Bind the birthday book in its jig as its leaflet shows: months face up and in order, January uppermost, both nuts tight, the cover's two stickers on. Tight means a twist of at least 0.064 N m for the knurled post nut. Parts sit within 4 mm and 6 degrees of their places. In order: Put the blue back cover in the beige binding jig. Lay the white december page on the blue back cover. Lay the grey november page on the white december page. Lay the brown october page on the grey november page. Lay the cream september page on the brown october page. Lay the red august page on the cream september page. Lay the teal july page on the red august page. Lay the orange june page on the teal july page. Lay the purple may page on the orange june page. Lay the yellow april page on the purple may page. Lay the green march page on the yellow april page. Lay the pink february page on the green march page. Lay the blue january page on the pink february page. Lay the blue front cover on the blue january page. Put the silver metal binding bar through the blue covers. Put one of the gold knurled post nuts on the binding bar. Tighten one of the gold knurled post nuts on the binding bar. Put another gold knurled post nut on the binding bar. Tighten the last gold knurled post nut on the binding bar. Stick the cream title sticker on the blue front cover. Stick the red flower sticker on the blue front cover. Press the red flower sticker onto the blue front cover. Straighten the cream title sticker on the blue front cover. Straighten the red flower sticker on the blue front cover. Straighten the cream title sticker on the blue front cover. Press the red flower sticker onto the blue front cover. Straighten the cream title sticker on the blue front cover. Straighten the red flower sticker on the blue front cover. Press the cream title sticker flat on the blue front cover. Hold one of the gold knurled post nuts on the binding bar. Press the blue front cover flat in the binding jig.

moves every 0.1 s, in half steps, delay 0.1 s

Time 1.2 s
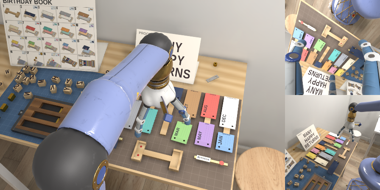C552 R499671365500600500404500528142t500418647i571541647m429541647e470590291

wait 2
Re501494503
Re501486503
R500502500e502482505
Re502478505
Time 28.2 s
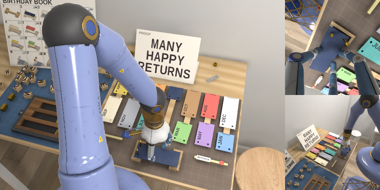C552 R496717364500600496530504595046t500459647i521515649m479515649e462582350

R499504508497504492500
R500508506
R501510503
R498508504500502500500
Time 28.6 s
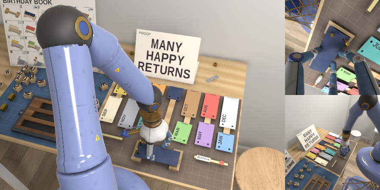C552 R496718365504600495532504595046t500459647i521515649m479515649e459583352

R495502507500504500500
R497502503502504505500
R499504502503502508500
R501502503502498505500
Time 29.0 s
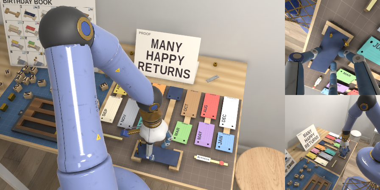C552 R495719366502600495534504594046t500459647i521515649m479516649e460584353

R499502502502496501500
R499504502507496499500
R499502497512498498500
R500502496510500497500
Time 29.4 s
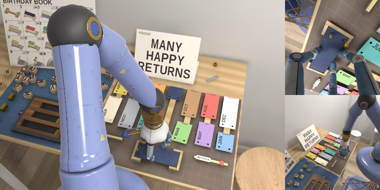C552 R495720366501600497532503595046t500458647i520515649m478515650e464583352

R502500496
hold
R500500500
hold
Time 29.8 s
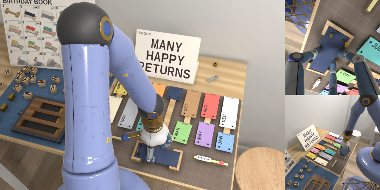C552 R495720365502600502531497595046t500459647i520515649m479516649e469581350

hold
Rt500489500i506504500m496503500
Rt500483500i506503500m494504500
Rt500483501i505503500
Rt500490499i504502499m497501499
Rt500500499i502500499m498498499
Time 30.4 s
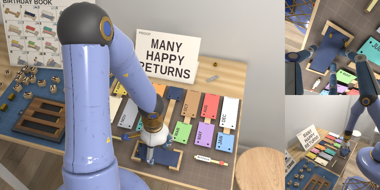C552 R496720365502600502531497595063t500444647i525517649m474519650e469582350

Rt500503500i502499499m499498499
Rt500504500i501499499m499498498
hold
hold
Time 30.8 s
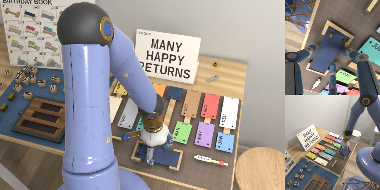C552 R496720365502600502531497595063t500445647i527517647m473516647e469582350

R501498503
R502492505
R501476503
R506460502
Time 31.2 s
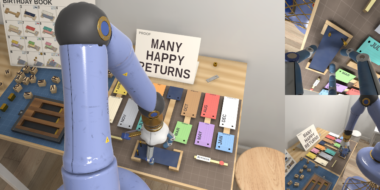C552 R496720366502600502531498595063t500446646i527517647m472516647e468581350

R526452515500488500500
R551454528500474500500
R566474534500460500500
R575494539500448500500
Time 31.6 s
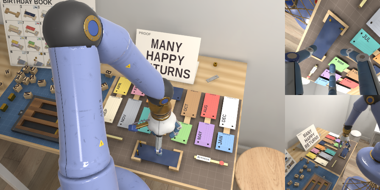C552 R503709370501600503518497598063t500446646i527517647m472516647e465577346

R575502539497442501500
R570502535498442499500e546526521
R568502534500440500500e545526516
R567502536500436500500e550526514
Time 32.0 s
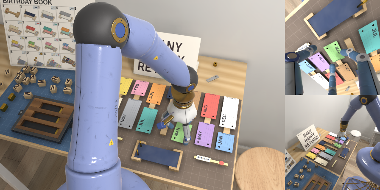C552 R517709378500600501480499598063t500446646i527517647m472516647e476582350

R567502536500438500500e551524512
R567502536500438500500e552526510
R568504534501438498500e550530510
R570502535501440498500
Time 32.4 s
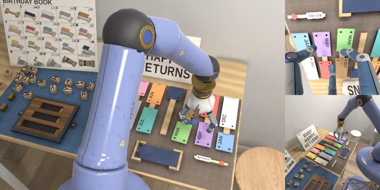C552 R534710387499600500431499573063t500446646i527517647m472516647e487588353

R571502538501444498500
R577504540501448498500
R582508542502460501500
R579516543502474501500
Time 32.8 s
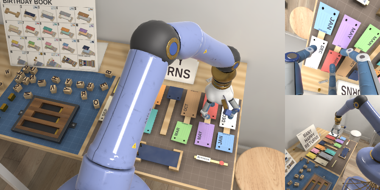C552 R551711396499600499408500538063t500446646i527517647m472516647e499597355

R553528528501486498500
R521536511
R503526503
R500510500503502499500
